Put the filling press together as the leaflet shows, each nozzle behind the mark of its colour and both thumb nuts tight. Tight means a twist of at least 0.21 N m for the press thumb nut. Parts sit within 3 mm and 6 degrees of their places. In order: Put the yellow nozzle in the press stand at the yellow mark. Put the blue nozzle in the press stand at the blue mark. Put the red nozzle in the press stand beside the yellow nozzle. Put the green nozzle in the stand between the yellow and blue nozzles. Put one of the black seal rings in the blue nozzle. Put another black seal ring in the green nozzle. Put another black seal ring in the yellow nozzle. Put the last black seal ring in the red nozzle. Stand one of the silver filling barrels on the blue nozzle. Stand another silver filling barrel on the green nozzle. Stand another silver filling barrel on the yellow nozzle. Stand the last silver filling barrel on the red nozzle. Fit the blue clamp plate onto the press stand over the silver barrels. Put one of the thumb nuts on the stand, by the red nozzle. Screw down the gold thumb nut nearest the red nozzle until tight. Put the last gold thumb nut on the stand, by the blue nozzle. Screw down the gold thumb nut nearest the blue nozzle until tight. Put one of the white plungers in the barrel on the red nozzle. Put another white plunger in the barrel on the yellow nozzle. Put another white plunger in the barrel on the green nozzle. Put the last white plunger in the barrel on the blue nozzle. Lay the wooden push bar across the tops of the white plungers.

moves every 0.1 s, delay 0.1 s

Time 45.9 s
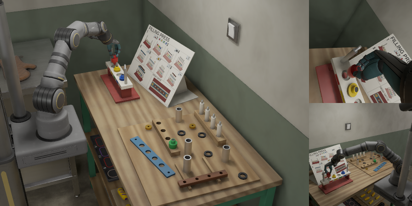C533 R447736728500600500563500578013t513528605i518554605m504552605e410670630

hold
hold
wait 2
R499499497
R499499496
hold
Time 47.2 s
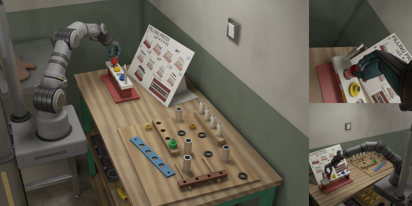C533 R446739727500600501563500578013t513528605i518554605m504552605e410671630

R499511497
R499507497
R499506497
R499506498
R500507498
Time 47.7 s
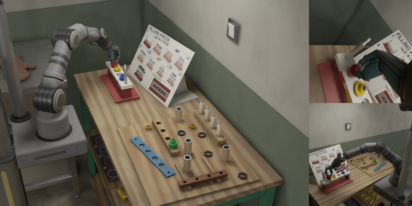C533 R446743727500600501563499578013t513528605i518554605m504552605e410671631

R500507498
hold
R499503497
hold
hold
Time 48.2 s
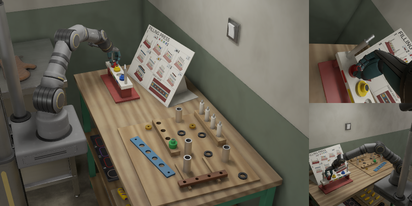C533 R446746727500600501563499578013t513528605i518554605m504552605e410672631

hold
Rt501506499i500496499m500498500
Rt500501500i500499500m500499500
Rt500499500i500501500m500501500
Rt500499500i500502500m500502500
Rt500498500i500503500m500503500
Rt500497500i500503500m500503500
Rt500490499i500508500m500508500
hold
Ri500504500
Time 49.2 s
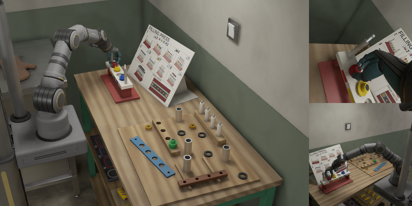C533 R446746727500600501563499578030t513519605i518563606m504560606e410672631

Ri499500500
Ri500499500
Ri500499500
R500494498
R501484497
R509476491500501500500
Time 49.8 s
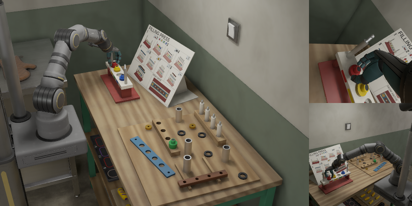C533 R446744727500600501563499578034t513516604i518563605m504562606e410671631

R522476480500502500500
R536483469500504500500
R545493461500505500500
R550500457500506500500
R552503456500506500500
